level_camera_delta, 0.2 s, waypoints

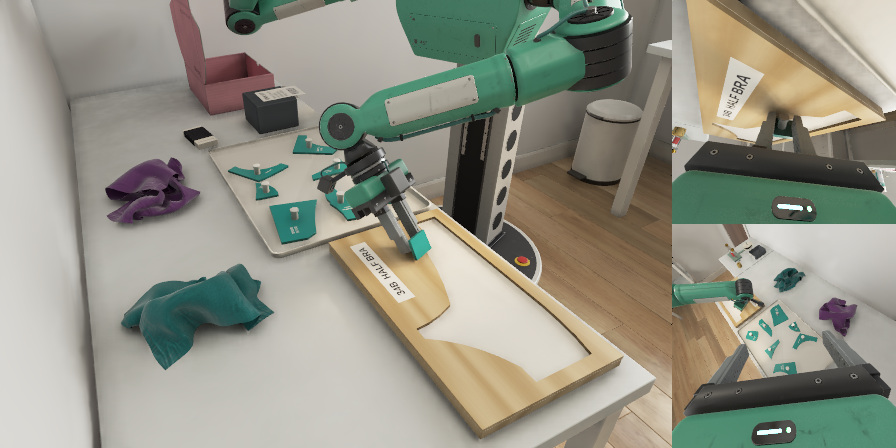R -133 119 1084, -4 64 -77, -99 7 10, 110. L 102 463 632, 48 79 -39, 63 -1 77, 25. Base. Camera 501, -2 56 83, 100 3 0

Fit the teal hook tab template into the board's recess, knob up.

R500500500 L501501499 B500500500
